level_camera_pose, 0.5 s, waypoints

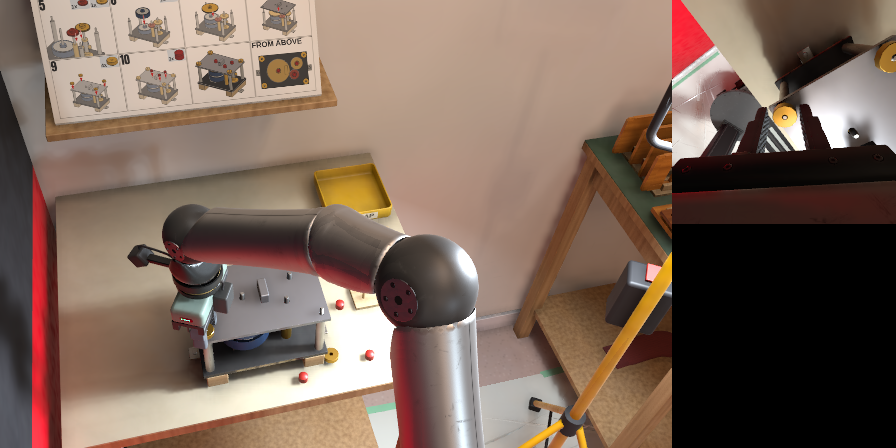R -142 947 621, 0 100 0, 20 0 98, 34. Base. Camera 1100, 5 74 67, 100 -6 0
R465737405500600500520500598034 B500500500

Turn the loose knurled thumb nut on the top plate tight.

R465737405500600500419500559034
